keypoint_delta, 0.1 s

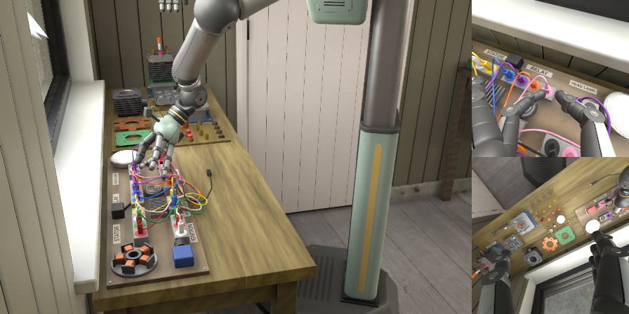R -187 231 1641, 0 100 0, -24 0 -97, 126, tips 0 -75 145, 23 74 147, 0 74 147, -23 74 147. L -265 594 1239, -62 68 -40, -53 2 85, 14, tips 0 17 145, 23 -100 132, 0 -15 147, -23 -100 131. Base. Camera 686, 0 43 90, 100 1 0

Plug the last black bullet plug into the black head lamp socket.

R499501500 L488467523522520499534520497t500500500i500498498m500500500r500496497 B500500500
